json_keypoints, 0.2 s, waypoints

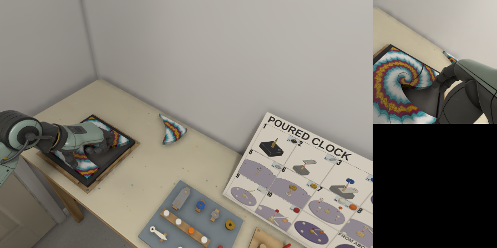R 572 -37 65, 2 1 -100, 93 -36 2, 84, tips 19 5 149, 31 108 150, 9 108 150, -13 49 80. Base. Camera 275 -402 666, 67 16 -73, 35 -93 12
{"arm": {"points": [569.4, -38.6, 185.1, 523.3, -18.9, 64.3, 620.4, -55.8, 65.9], "thumb": [19.2, 4.9, 148.7], "index": [31.0, 107.8, 149.7], "middle": [8.6, 107.9, 149.8], "ring": [-13.5, 48.6, 79.7]}, "base": [0.0, 0.0, 0.000]}

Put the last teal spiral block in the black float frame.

{"arm": {"points": [606.6, -73.0, 188.9, 562.6, -46.2, 68.4, 656.9, -93.9, 69.7], "thumb": [19.3, 3.8, 148.6], "index": [31.0, 108.7, 149.6], "middle": [8.5, 108.8, 149.7], "ring": [-13.5, 48.6, 79.8]}, "base": [-0.1, 0.0, 0.000]}
